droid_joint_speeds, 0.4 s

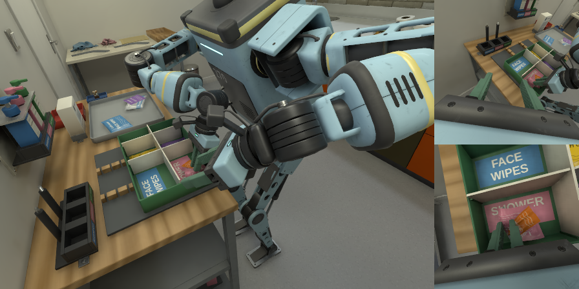R joints 105 -17 -103 103 -120 93 119, 309 152 873, 39 2 -92, 6 -100 0, 14. L joints 81 117 -68 135 -37 32 -59, 359 364 1046, 55 -61 -57, -73 -68 2, 60. Torso joints 433. Base. Camera 440 701 1352, -29 -75 -59, -90 42 -9

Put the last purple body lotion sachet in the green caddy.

[0.20, 0.08, 0.32, 0.14, 0.27, 0.11, -0.32, 0.80, 0.00, 0.00, 0.00, 0.00, 0.00, 0.00, 0.00, 0.45, 0.000, 0.000, 0.000, 0.000]
